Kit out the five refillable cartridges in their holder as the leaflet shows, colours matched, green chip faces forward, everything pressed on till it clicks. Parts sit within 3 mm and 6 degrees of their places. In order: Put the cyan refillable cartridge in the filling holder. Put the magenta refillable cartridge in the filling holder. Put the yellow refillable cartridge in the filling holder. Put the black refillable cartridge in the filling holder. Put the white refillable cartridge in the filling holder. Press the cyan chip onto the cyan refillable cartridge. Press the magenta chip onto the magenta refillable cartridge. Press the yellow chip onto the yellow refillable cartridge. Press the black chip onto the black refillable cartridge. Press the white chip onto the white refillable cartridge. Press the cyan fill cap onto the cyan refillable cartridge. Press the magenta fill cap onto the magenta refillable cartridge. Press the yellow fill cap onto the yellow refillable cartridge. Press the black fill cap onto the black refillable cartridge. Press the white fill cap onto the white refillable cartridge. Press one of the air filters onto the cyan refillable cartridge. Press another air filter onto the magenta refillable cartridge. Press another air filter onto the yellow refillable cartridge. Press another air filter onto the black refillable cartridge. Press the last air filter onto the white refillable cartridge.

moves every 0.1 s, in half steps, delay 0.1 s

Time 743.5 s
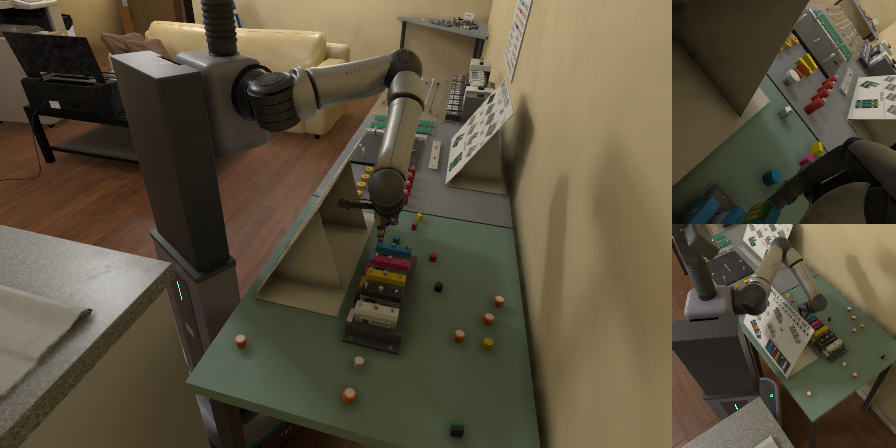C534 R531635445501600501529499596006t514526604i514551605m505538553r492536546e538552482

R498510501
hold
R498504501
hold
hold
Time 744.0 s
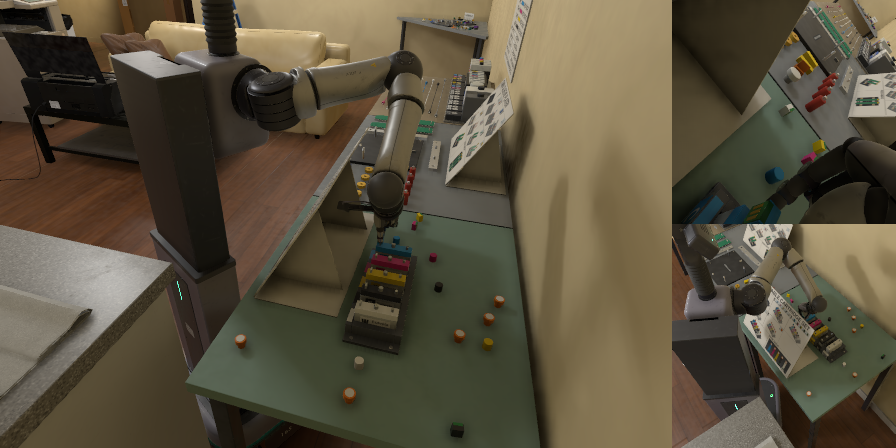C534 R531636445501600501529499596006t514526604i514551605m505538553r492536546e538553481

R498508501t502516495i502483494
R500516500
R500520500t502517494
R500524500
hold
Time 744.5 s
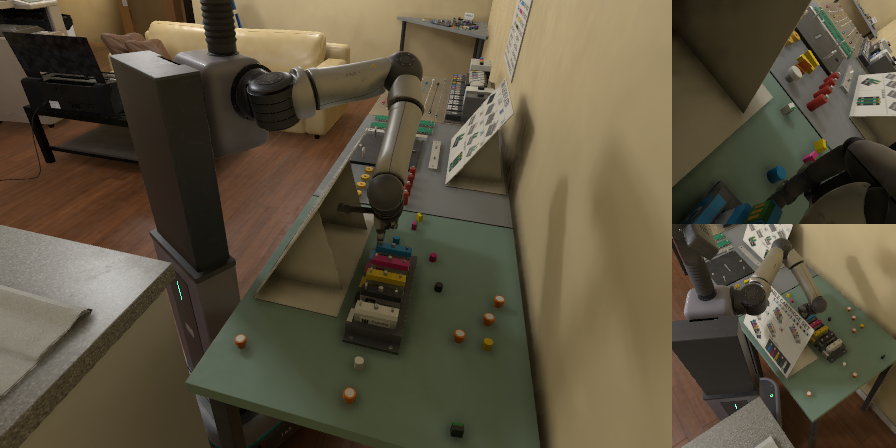C534 R531637445501600501529499596005t514526604i514551605m505538553r492536546e538553481

R500516500
hold
hold
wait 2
R500502500t501508498i501491497
R500496500t499500500i500499500
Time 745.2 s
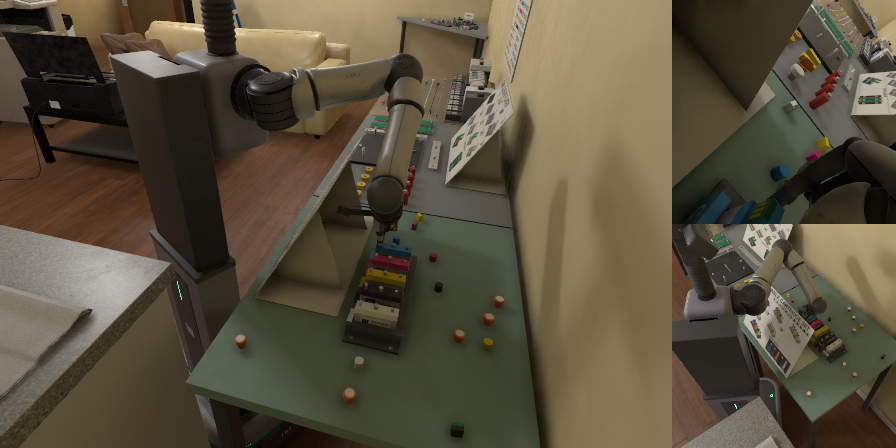C534 R531639445501600501529499596005t514527604i514551605m505538553r492536546e538554480

R500494500t500499500i500501500
R500494500t500497500i500502500
R498492501t500497500i500503500
R499486503t500492500i500509500m500499502r500499502
R500466504t499492500i499510499m500499506r500498505
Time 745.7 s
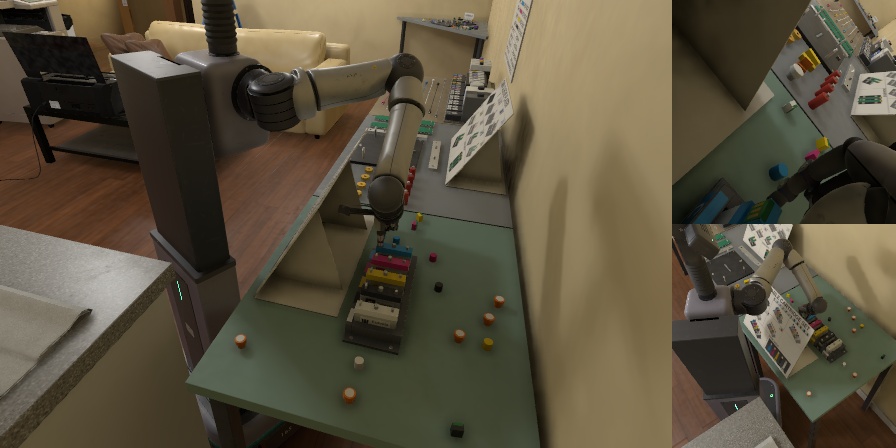C534 R531638445501600501529499596010t514524604i514554606m505538553r492536546e538554481

R504450511i499507499m500498506r500498507
R523454538500504500500i499503500m500499506
R543470570500508500500m500500504r500500504
R563498598500510500500i499500500m500501503
R575518614500512500500
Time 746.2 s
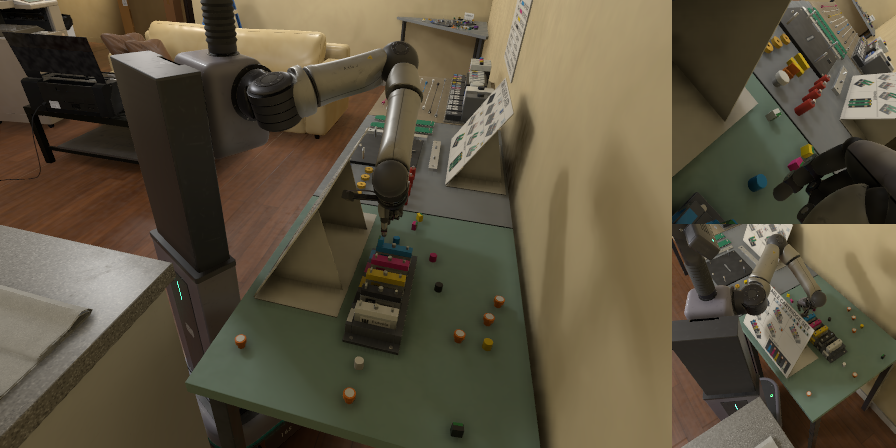C534 R535631449501600501531499595021t513516604i513564605m505536560r492534554e535548487

R579532623500512500500r500500501
R581538626500512500500
R581544626501512502500e460506563
R579550621500512500500
R561558599500510500500
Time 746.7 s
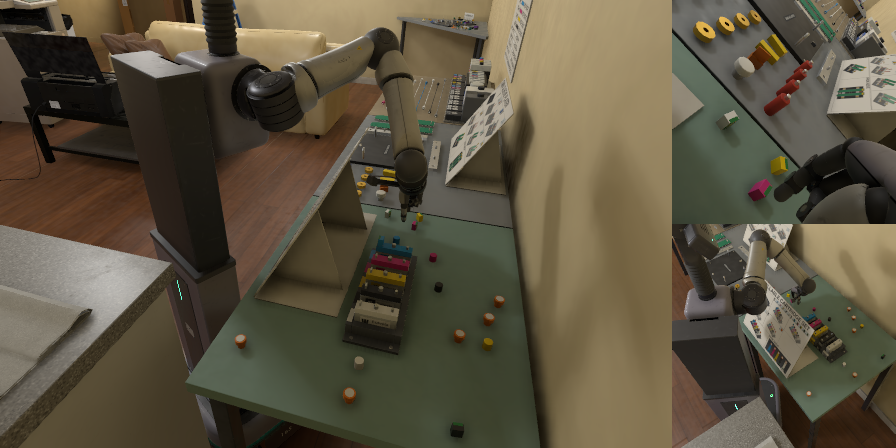C534 R551637473500600500538500593022t513516604i512564605m505537562r492534555e526545502

R542562568500508500500
R521548538
hold
hold
hold
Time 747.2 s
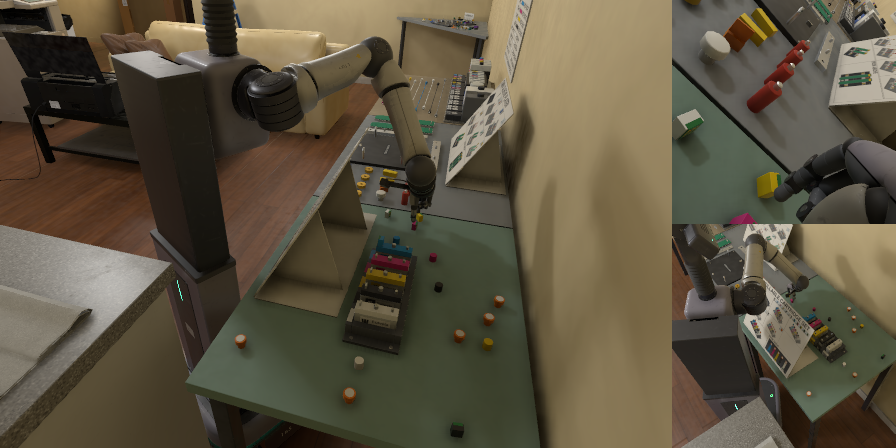C534 R559647486499600500542500591022t513516604i512564605m505537562r492534555e524550506

hold
hold
R499508498t500504500i500495500
R499518498
R499526498501498497500
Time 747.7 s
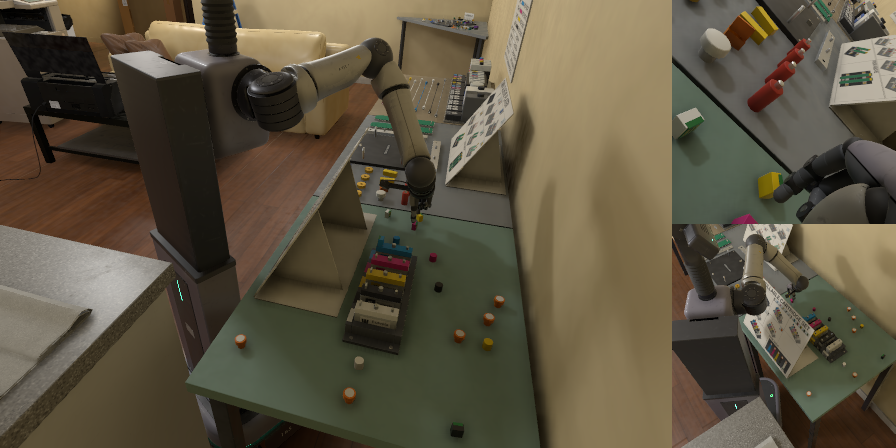C534 R559648487500600500543500590019t513517604i512561605m505537562r492534555e525551506

R499528498t500503500i500495500
R498526501t500503500
R498522501500500500500i500495500
R498514501t499503500i500495500
Rt499503500i500495500
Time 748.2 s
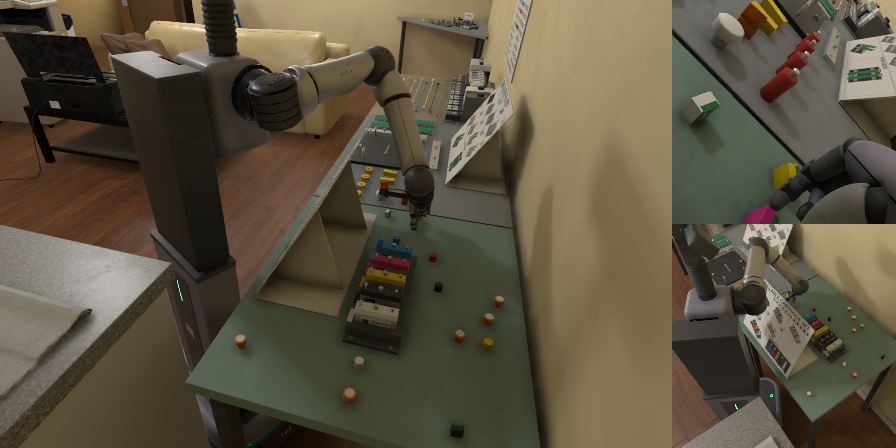C534 R560654486500600500542499591012t513521604i513555605m506537562r492534555e526555505

Rt500503500i501495500
Rt500503500i501495500
Rt500502500i500497499
Rt501507498i501493497m500500499r500500498
Rt501512497i502489496m500500497
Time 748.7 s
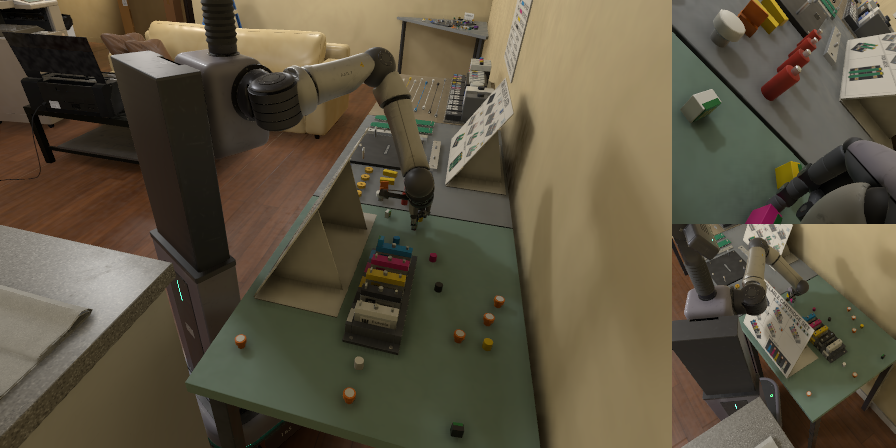C534 R560654486500600500542499591008t512523604i513551606m505537562r492534555e526556505

Ri502489496r500500497
Rt501512497i502488496m500500497
Rm500500497r500500498
Rr500500498
Rm500500497r500500498
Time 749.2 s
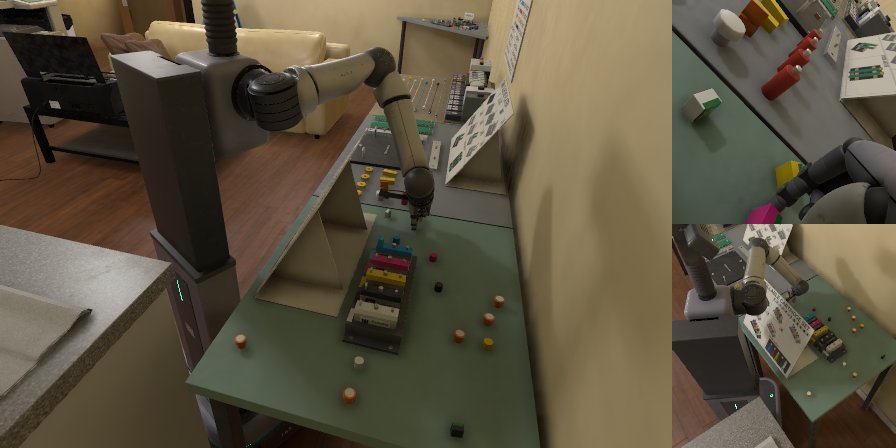C534 R560654486500600500542500591007t512524604i514550605m506537558r492534552e526556505

R497494499t502514496i502487495r500500498
R497474495500508500500t502515496i502486495m500500498r500500498
R497452486500518500500t502515495m500500498r500501498
R496444468500540500500m500500498r500501498
R492446452500560500500e489450497
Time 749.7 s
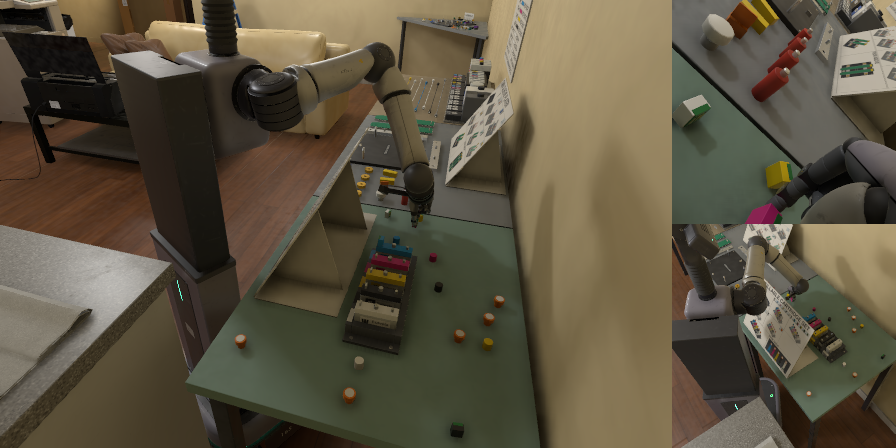C534 R560650485500600500547500588006t513525604i513550605m506537554r492535549e526553505

R489456440500574500500
R487464436500582500500m500501499r500501499
R485472435500586500500
R483476436498586501500
R481478437498586501500
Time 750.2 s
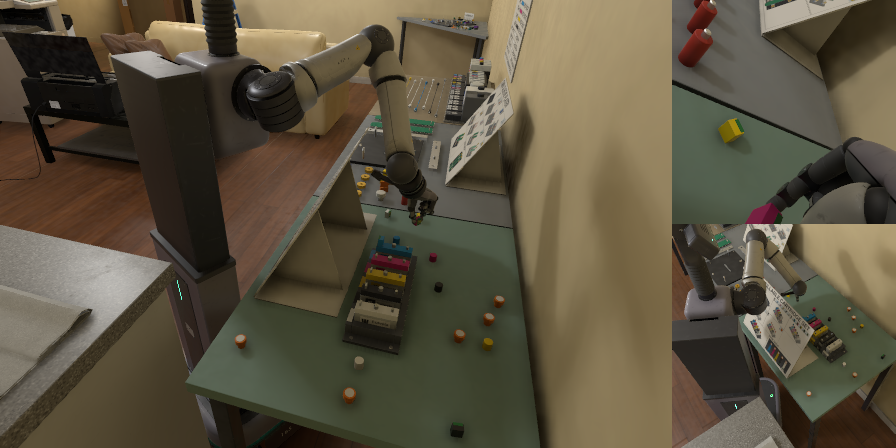C534 R558643474500600501582499558006t513525604i513550605m506538553r492536547e524544504

R478480439498586501500e485470502
R474480441500586500500e484472504
R473480442500586500500e482472508
R471478443498588501500
R470478446498588501500
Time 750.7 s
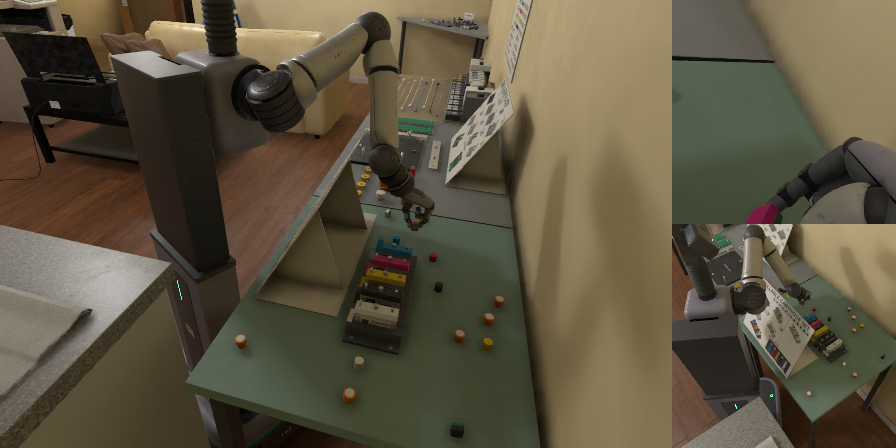C534 R554638461500600500600500495006t513525604i513550605m506538553r492536547e522537503

R466478448498586501500
R465480449498586501500
R461478451497586499500
R459478452497586499500
R456478454498586501500
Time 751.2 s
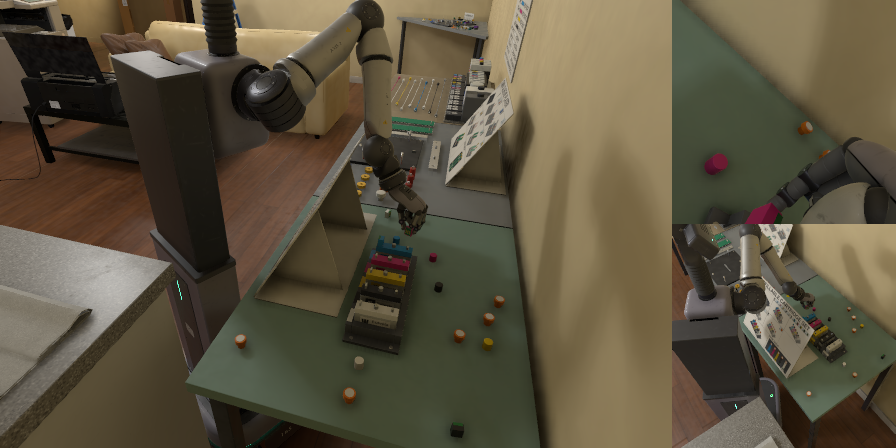C534 R548635451499600500583501444006t513525604i513550605m506538553r492536547e517531504

R454480454500586500500
R452480455500586500500
R451480456498588501500
R448480460498588501500
R446484461498586501500
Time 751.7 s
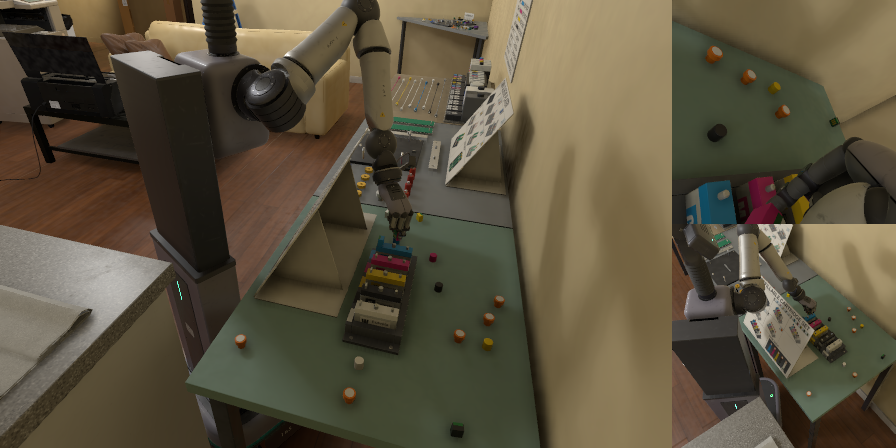C534 R538630440499600500530500405006t513525604i513550605m506538553r492536547e515527504

R443490463498586501500
R444500465498582501500
R453516473498566501500
R467530482498546501500
R479528491498526501500
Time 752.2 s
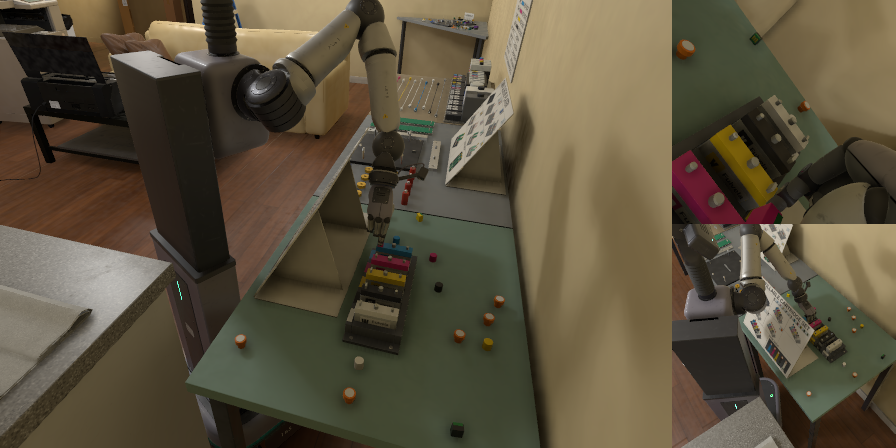C534 R528630433499600500475500403006t513525604i513550605m506538553r492536547e517529502

hold
hold
hold
hold
hold
R500502500499498498500
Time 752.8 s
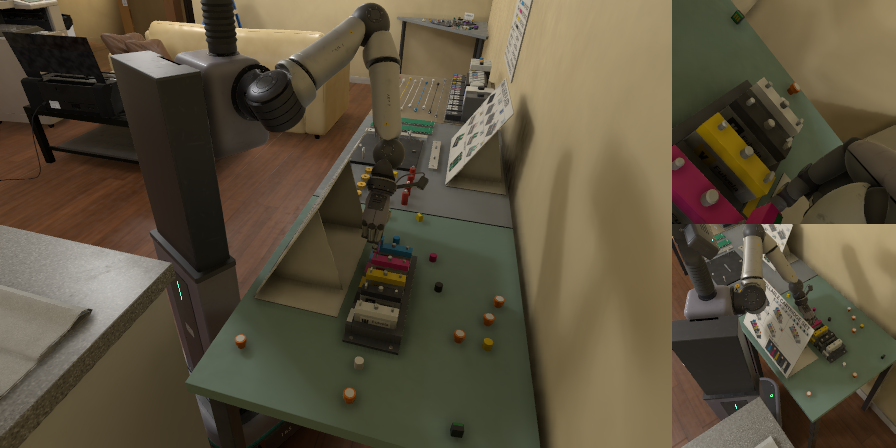C534 R526633432498600499468499405006t513525604i513550605m506538553r492536547e520533502

R501506502
R501510502499498498500
R501512502499498498500
R498512501
R498512501
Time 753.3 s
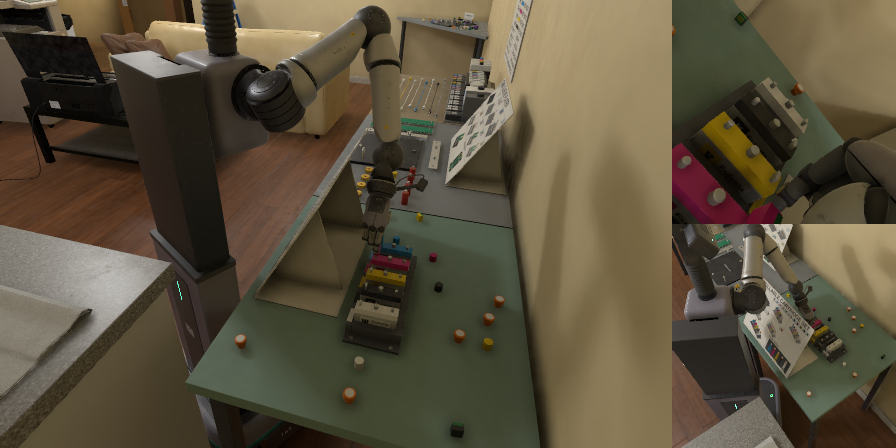C534 R527635432499600499469499405006t513525604i513550605m506538553r492536547e521534502

hold
hold
hold
hold
R498508501i503484494
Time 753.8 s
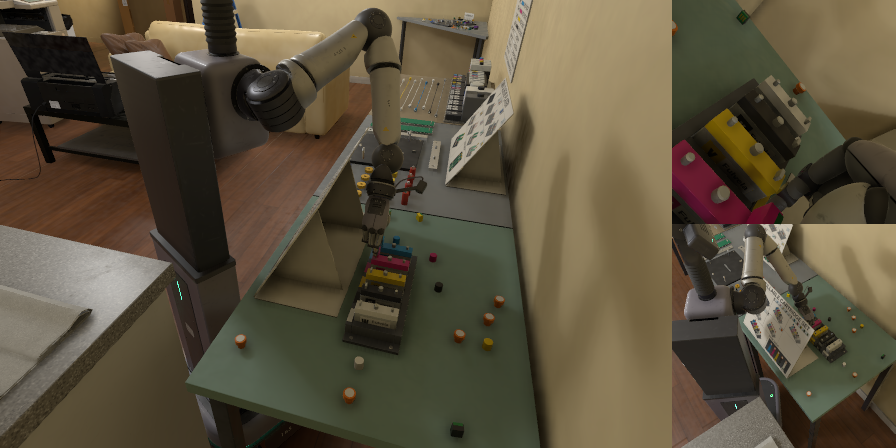C534 R527636432499600499469499405006t513525604i513550605m506538553r492536547e522535502

R498514501t501515495i503483493
R501518502
R503522501
Rt502516495
hold
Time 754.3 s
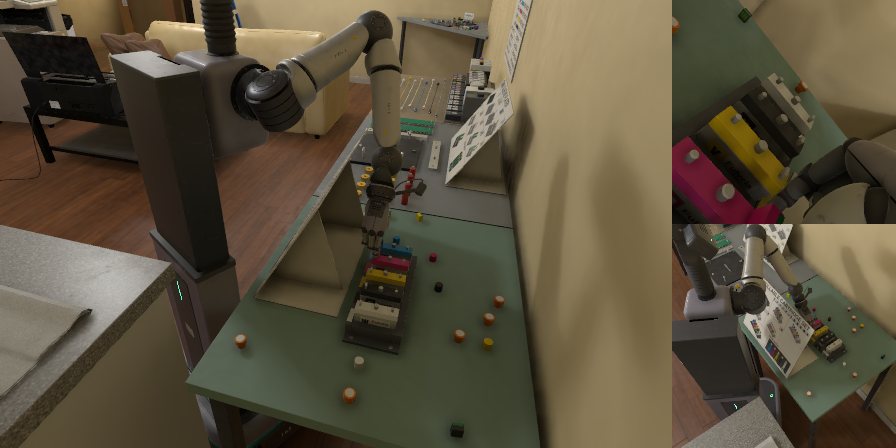C534 R527638432500600499469499405006t512525604i513550605m506538553r492536547e523536501

hold
hold
R501504502t501508498i501492497
R501498502t499500500i500499500
R501496502t500498500i500501500
R498494501t500497500i500502500
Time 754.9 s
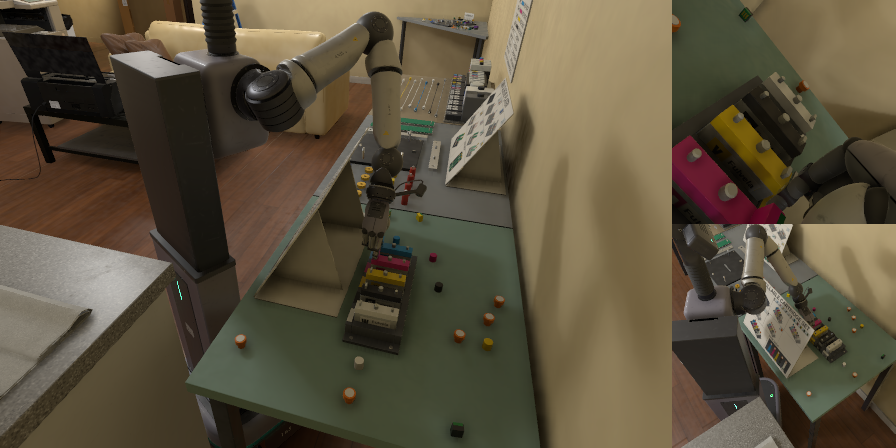C534 R527638432500600499469499405007t512524604i513550605m506538553r492536547e523537501

R498492501t501497500i500503500
R497486502t501492500i500510500m500500502r500499502
R499468503i500511500m500497504r500499504e483472502
R503450510500498500500t501495500m500498506r500498505e466458509
R520450537500490500500m500499506r500499505e448460531
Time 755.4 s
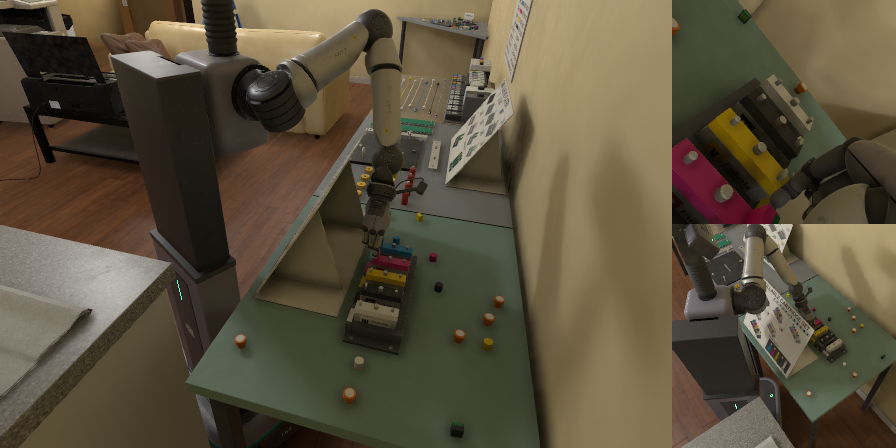C534 R527637432499600499469499405017t512518604i513557605m506538554r492535548e522535502

R539462570500480500500m500501505r500499504e435476552
R555486600500472500500r500500503e431498566
R566506619500468500500t500500501m499501502e436514565
R573518629501464502500
R574524630501464502500e458522544
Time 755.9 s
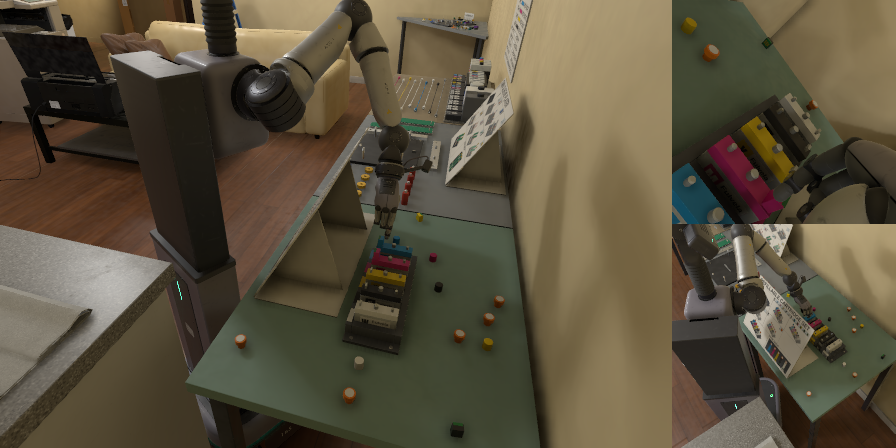C534 R535630446500600499482499402023t513515604i513563605m506537561r492534555e510531511

R574526633503464501500e473514526
R574528633502464499500e487510514
R574528633502464499500e500510504
R574528633502464499500e512512498
R574532630502464499500e523520496
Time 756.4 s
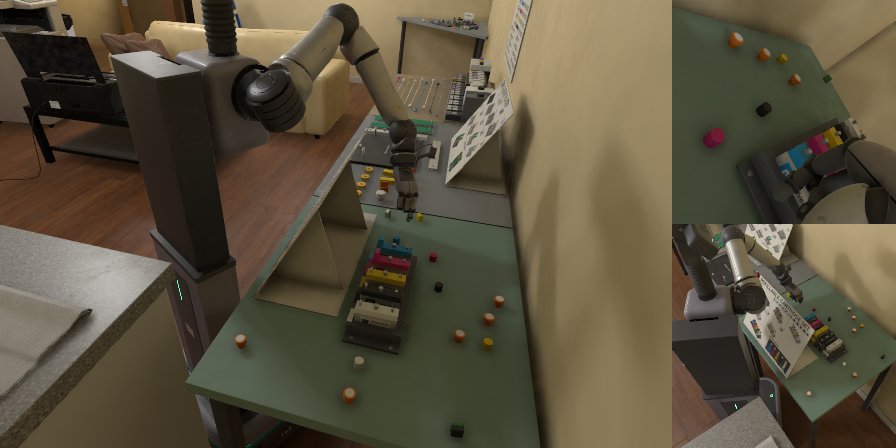C534 R550636472499600499507499400023t513515605i513564605m505537562r492534555e504535517

R571536623503466498500e524536503
R557548599503472498500e523548508
R538554568502480499500e519554510
R519544538
R507524517
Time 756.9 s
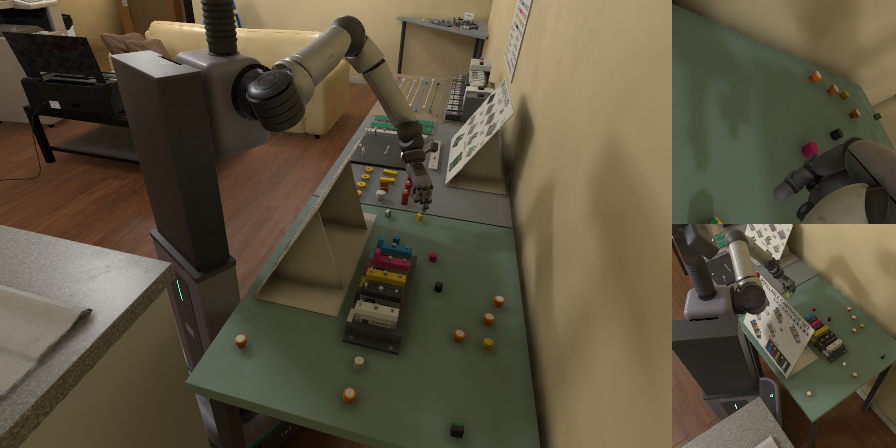C534 R563644495499600500528500404023t513515605i513564605m505537562r492534555e509542518

R501508506
hold
hold
hold
R497508499t500506500i500496500
R499516498501502497500
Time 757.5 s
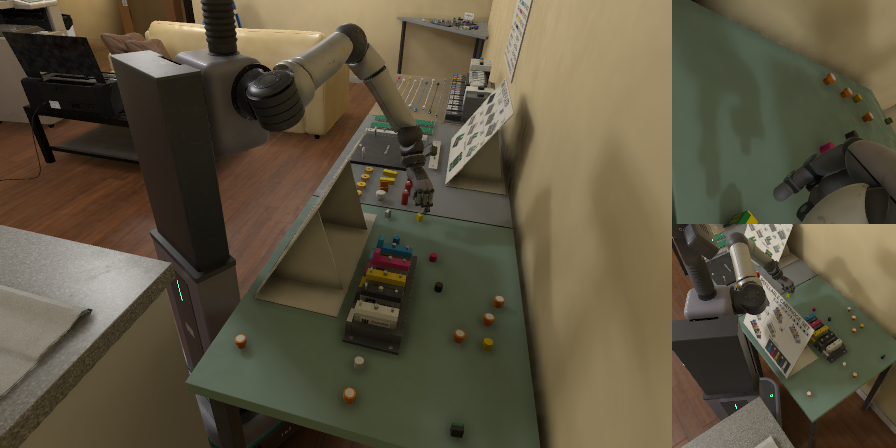C534 R565648497499600500530500405023t513515605i513564605m505537562r492534555e510545518

R499524498t500506500i500496500
R499528498t500505500i500496500
R498526501t500505500i500496500
R498522501500502500500t500505500i500496500
Rt500505500i500496500
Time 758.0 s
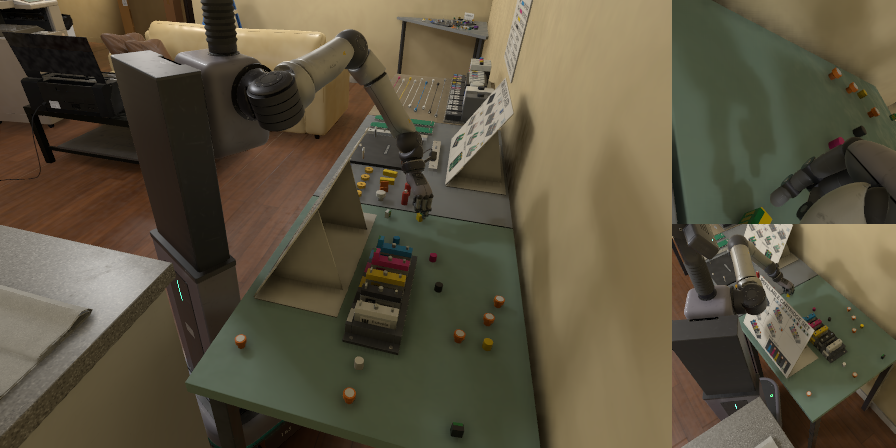C534 R565652497500600500529500404012t513523605i513558605m505537562r492534555e511549519

Rt500505500i500496500
R497502499t500505500i500496500
Rt500503499i500498499
Rt500508497i500493498m500500499r500500499
Rt501512495i501489496m501500497r500500497
Rt501513495i502488496
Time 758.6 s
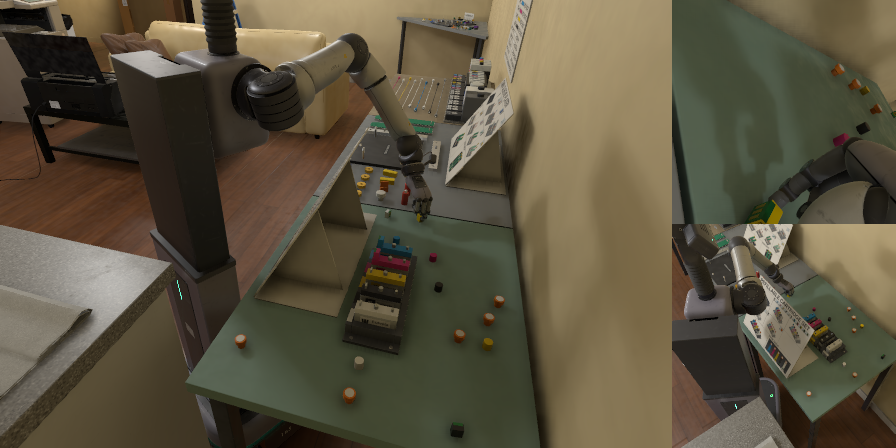C534 R565654497500600500528500404006t513528605i513555605m505537562r492534555e511551519

Rt501512496i502488496m500500497
Rm500500497r500500498
Rr500500498
Rm500500497r500500498
hold
R500494500t501514495i502487496m500500498r500500498
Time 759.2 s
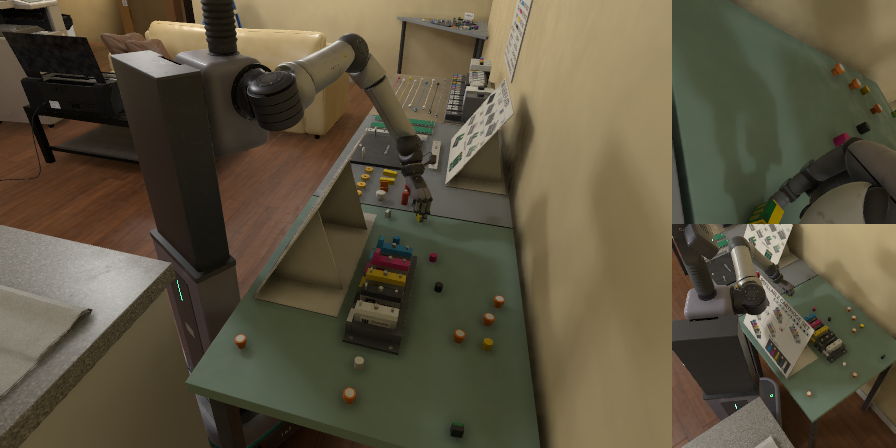C534 R565654496500600500528500404005t513528604i513554605m506537556r492534550e511551519

R504474491500494500500t501515495i502486496m500500498
R511452475500486500500m500500498r500501498
R527440437500466500500i502485495m500501498
R542442399500444500500
R547454371500426500500
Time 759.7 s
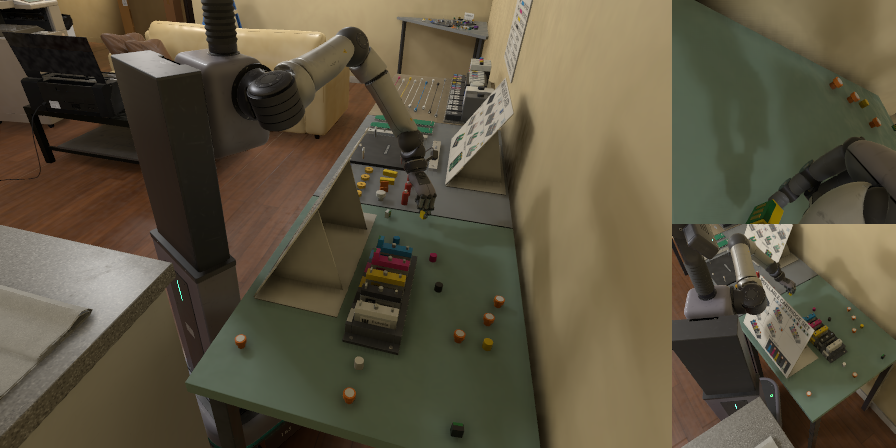C534 R566650494500600500533500406004t512529604i513554605m506537553r492534548e511546518

R544464361500418500500r500501499
R534472363500414500500
R520474368500412500500e547512458
R506474375502412499500
R492474383502412499500
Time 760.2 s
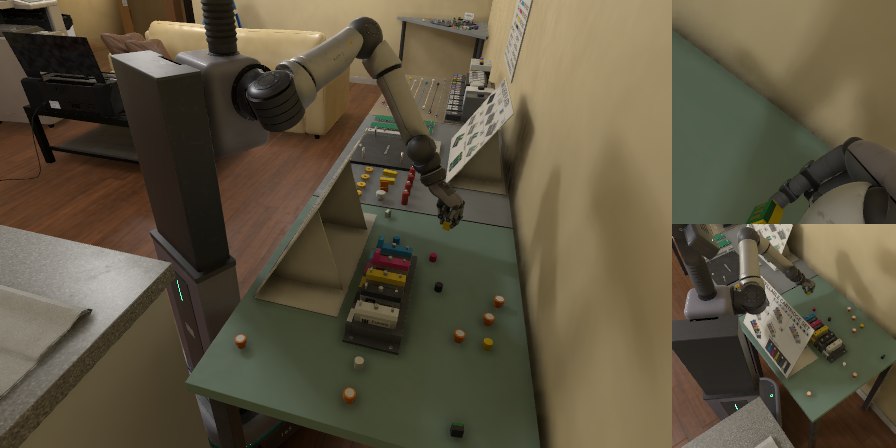C534 R576641466500600500579500439005t512529604i513554605m505538553r492536547e519541509

R479474393502412499500
R468474397502410499500
R456472403502410499500
R443472410502412499500e557534409
R429474418502412499500
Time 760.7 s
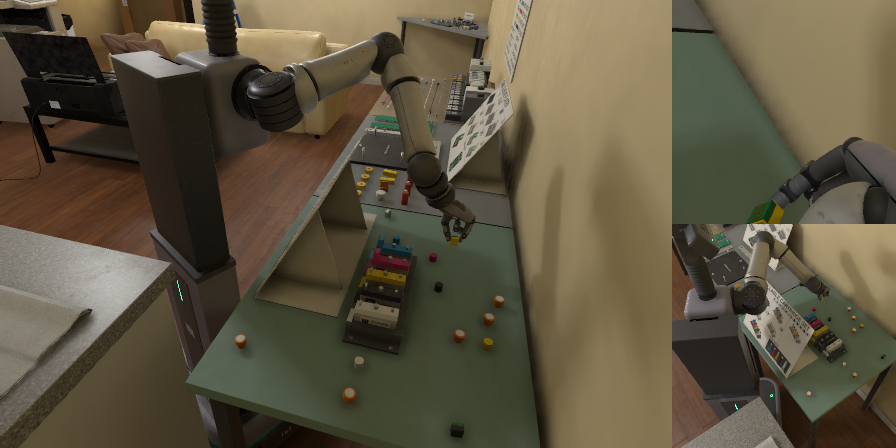C534 R573637444499600500600501497005t512529604i513554605m505538553r492536547e531547496

R415474426502412499500
R404474434502412499500
R392472441502412499500
R378472449502412499500e519514407
R366474456503412501500e511488400
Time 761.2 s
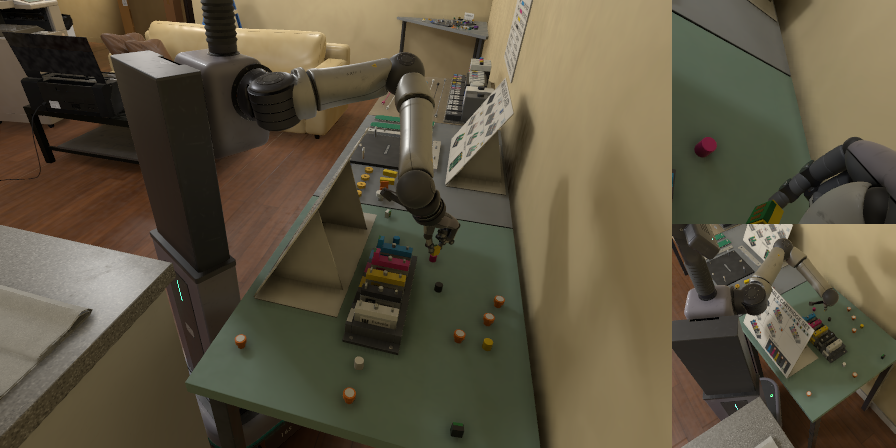C534 R558632429499600500587501550005t512529604i513554605m505538553r492536547e539554478

R353482462503412501500e502460396
R351492470503416501500e496462402
R376514482503432501500e496484422
R413530491503452501500
R452530499t502514495
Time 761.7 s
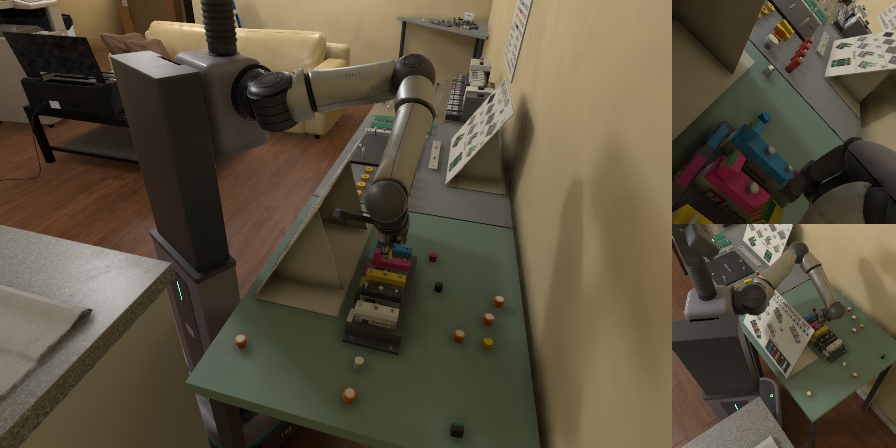C534 R531629420500600500544500590005t512529604i513554605m505538553r492536547e540550459

R478520501
hold
R497502502
hold
hold
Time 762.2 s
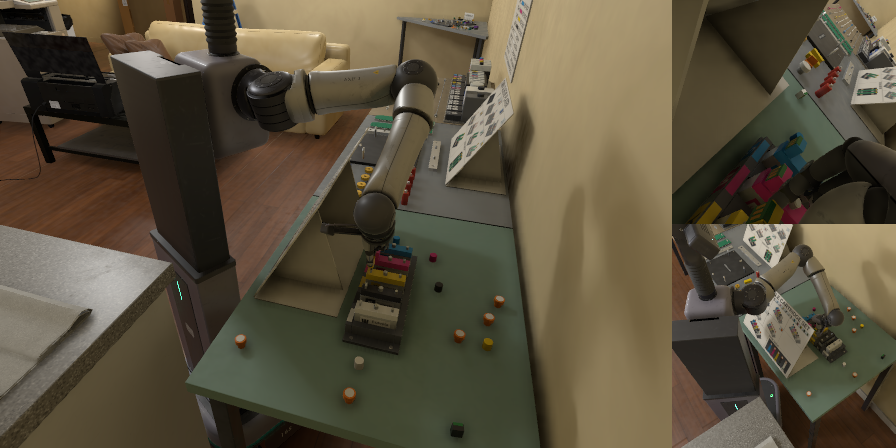C534 R523633420499600501529499596005t513529604i513554605m505538553r492536547e540551455

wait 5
R501502502
R503506501500502500500
R503510501
R501512502
R501514502
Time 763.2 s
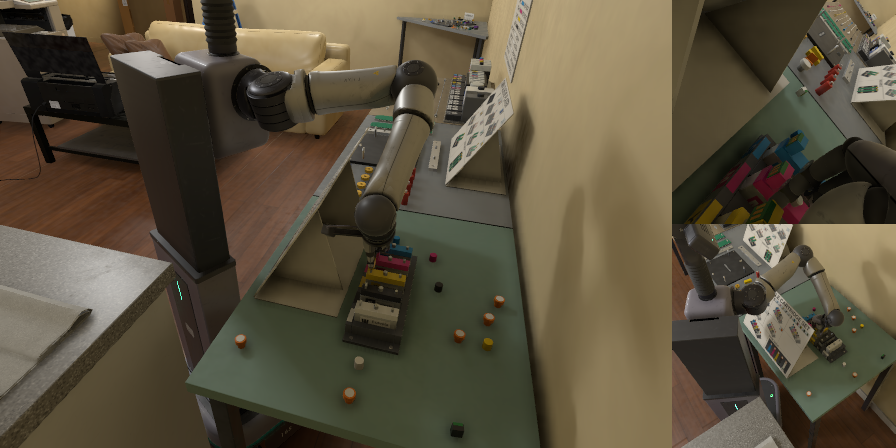C534 R523634420499600501530499595005t513529604i513554605m505538553r492536547e540552454

R499512503
R498508501
hold
hold
hold
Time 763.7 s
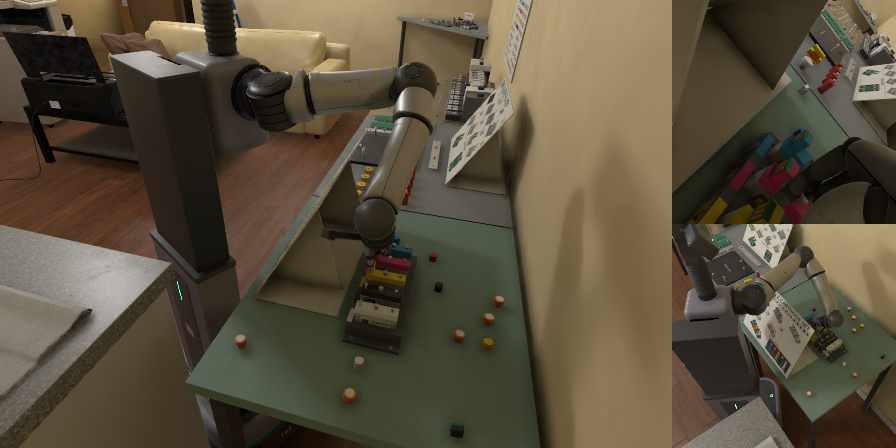C534 R523636420499600501530499595005t513529604i513554605m505538553r492536547e540552454

R501508502t502516494i502484494
R500514500i503483494
R500520500
R500524500
hold
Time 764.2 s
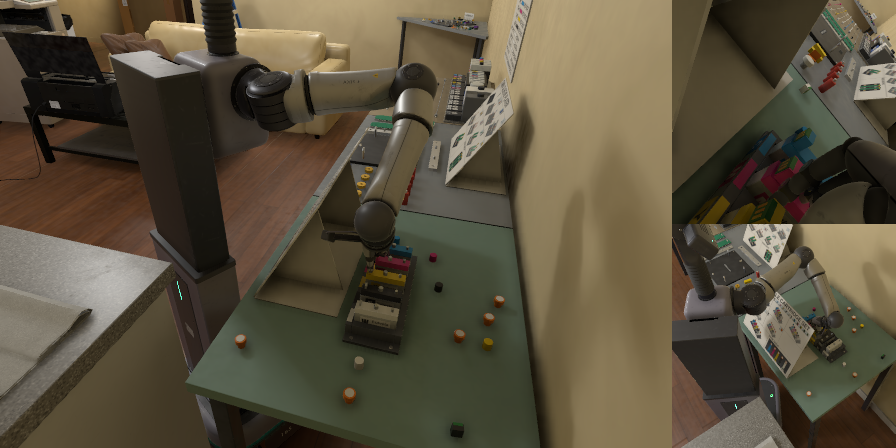C534 R523637420499600501530499595004t512529604i514554605m506538553r492536547e540553453

hold
hold
hold
R501506502500504500500t503515495i501484494
R501500502500508500500i501485495
R500500500500512500500t503514496i501486495
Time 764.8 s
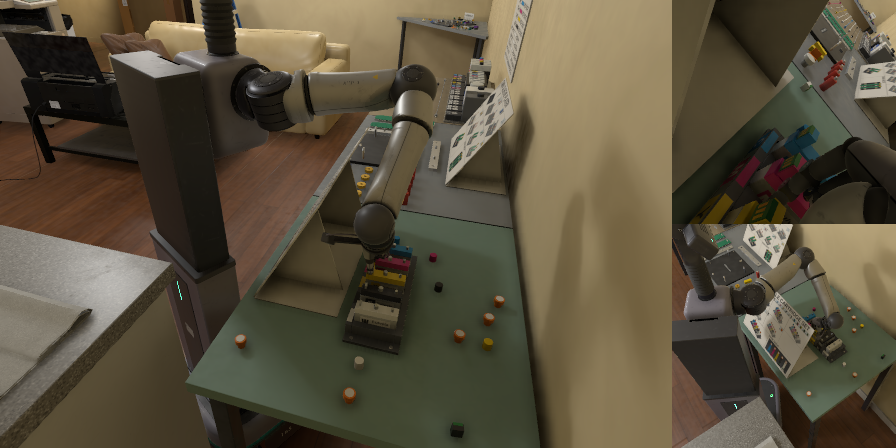C534 R523638420499600501531499595004t512529604i513553605m506538553r492536547e540553452

R500500500500512500500
R500500500500510500500
Ri502487496
R500500500500504500500
hold
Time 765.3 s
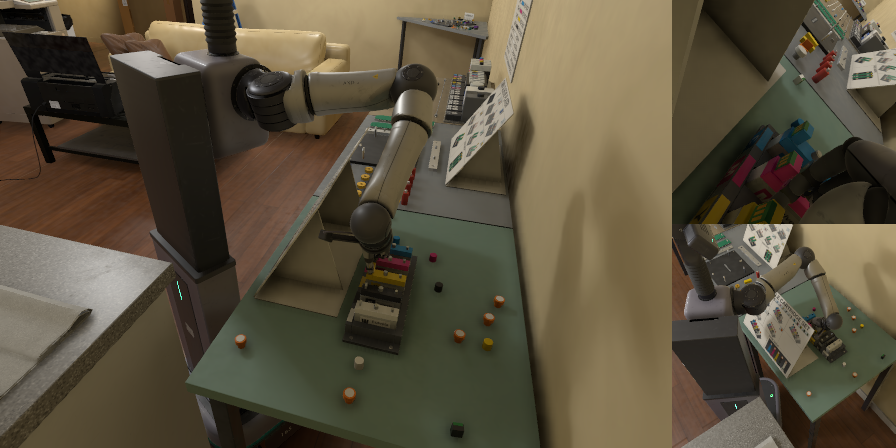C534 R523638420499600502537499593005t512528604i513553605m506538552r492536547e540553452

hold
hold
R501498502t502507498i501493498
R501496502t500499500i500499500
R499494503t500498500i500501500
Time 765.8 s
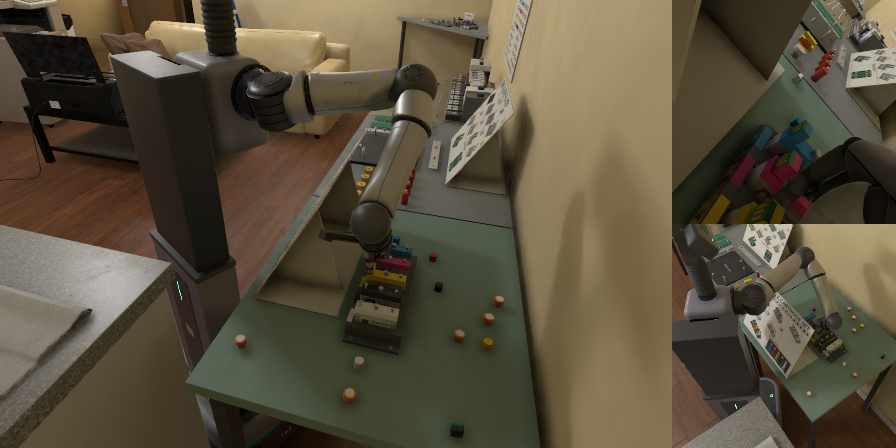C534 R523638420499600502538499593005t512528604i513554605m506538552r492536547e540553452

R499494503t500498500i500503500
R498492501t500497500i500504500
R498486501t501490500i500508500m500499502r500499502
R502468499500502500500t501490500i500507500m500500505r500499504
R511448496499506498500i500504500m500500505r500498505
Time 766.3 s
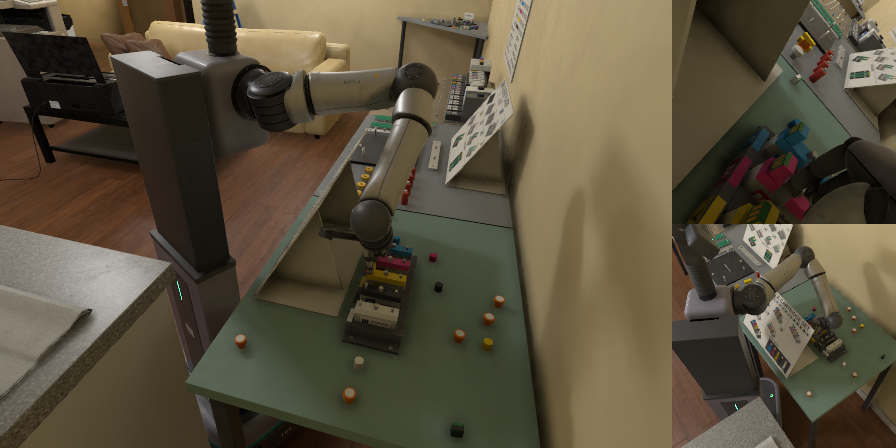C534 R523637419499600502538499593013t512523605i513559605m506538553r492536547e540552452

R542448477496520497500m500500505r500499505
R577462453495536496500m500500504r500499504
R604486428497552495500t500499500m500499504r500500503
R614504409496562493500
R613516394493568492500r500500501
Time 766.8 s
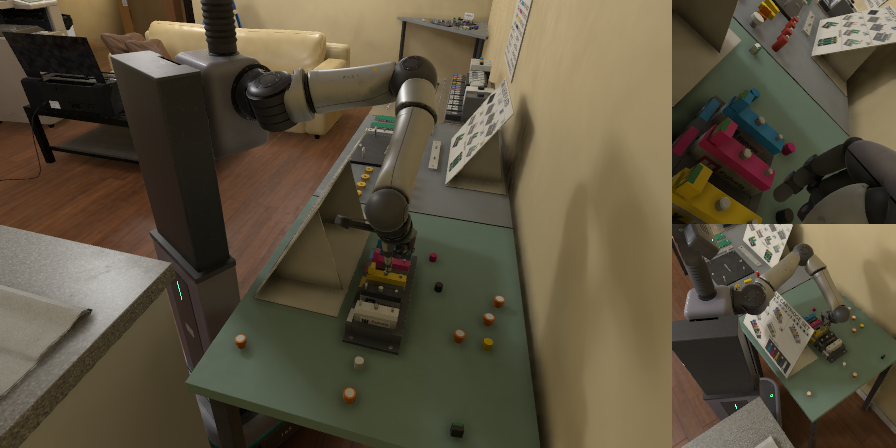C534 R536629411501600500556500583022t513515605i513563605m506537561r492534555e539550453

R604522383491572491500m500500501
R590524373491576491500
R575524363489578492500
R556526353489580492500
R537526347487580493500
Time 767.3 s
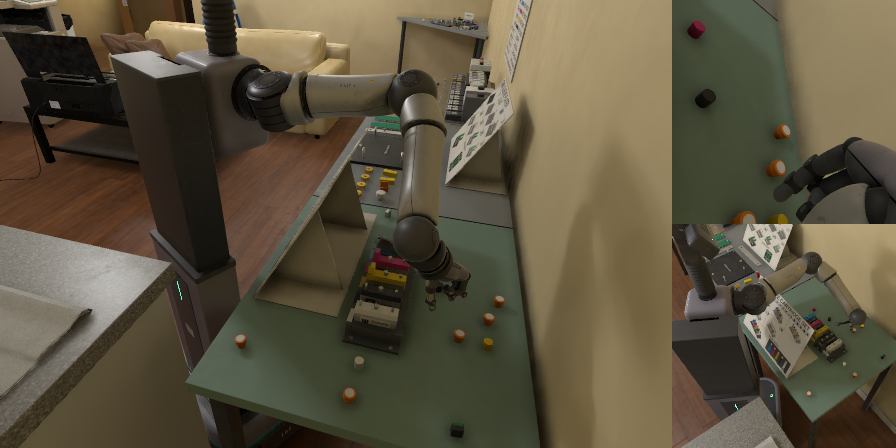C534 R555634386503600493589501546022t512515605i513563605m505537562r492534555e537553441

R516524343488578495500
R499524341487576498500
R484528342487572498500
R471534349487566498500
R468546376488552500500
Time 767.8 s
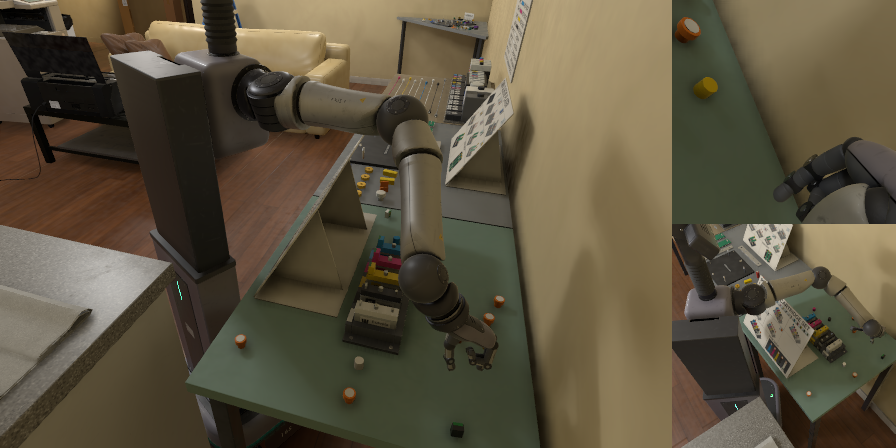C534 R557640355499599485600501496022t512515605i513563605m505537562r492534555e531560426

R471552411491538500500
R481540449
R489522476496512500500
hold
hold
